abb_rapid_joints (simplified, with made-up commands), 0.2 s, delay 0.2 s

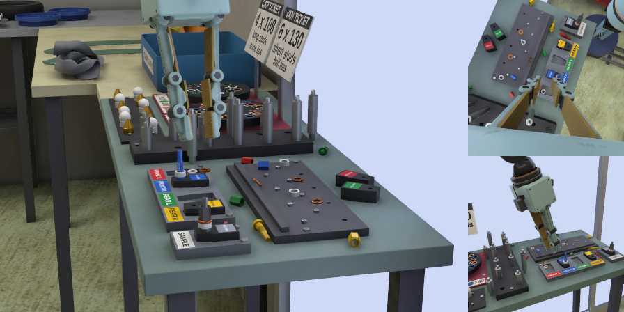R joints 27 47 78 -11 70 -34, 750 -425 899, -30 -4 -95, -22 98 2, 31. Torso joints 18. Camera -410 -229 1208, 93 -20 -29, -21 -98 0
MoveAbsJ [26.5,47.2,77.8,-10.7,69.9,-34.2], v10, fine, tool0;
g_MoveTo 31.4;
Set_torso [17.7];

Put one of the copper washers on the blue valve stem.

MoveAbsJ [25.3,53.3,70.1,-14.5,77.4,-29.5], v200, fine, tool0;
g_MoveTo 31.3;
